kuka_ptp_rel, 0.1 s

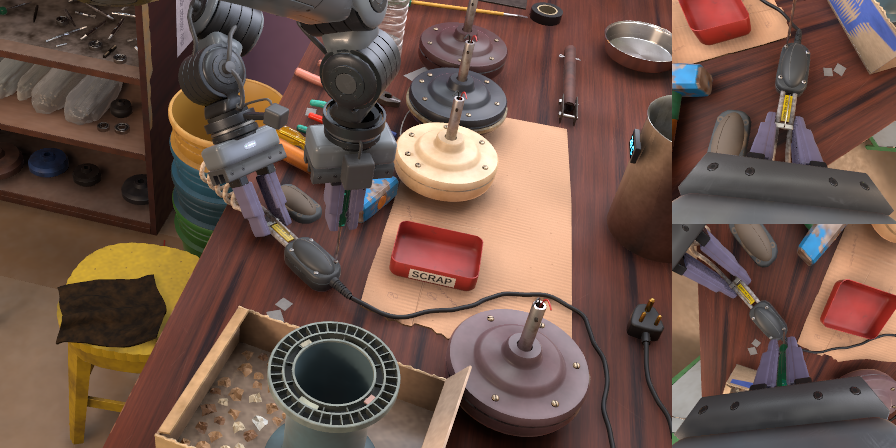R joints 99 -10 -127 65 -58 24 -128, 534 47 110, 0 0 -100, 89 45 0, 13. L joints 68 49 -116 118 -7 -41 -93, 431 103 22, 52 -37 -77, -58 -81 0, 25. Torso joints 488. Camera 642 -720 782, -11 74 -66, 97 23 9

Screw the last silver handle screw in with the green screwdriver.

R: PTP_REL {A1 -0.23, A2 -0.05, A3 -0.20, A4 -0.06, A5 0.25, A6 -0.17, A7 -0.41}
R: GRIP(0.3)
L: GRIP(0.0)
